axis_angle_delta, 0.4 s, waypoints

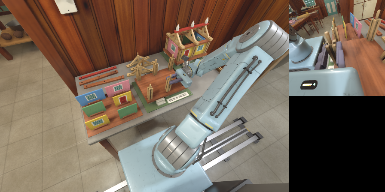R 362 -150 129, 0 100 0, 100 0 0, 21. Base. Camera 6 154 610, 53 -24 -81, -42 -91 0

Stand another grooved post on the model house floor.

position: 0.0 0.0 -0.7; rotation: 0.26 0.80 -0.54 0.5; gripper: 0.0
base: 0.0 0.0 0.0
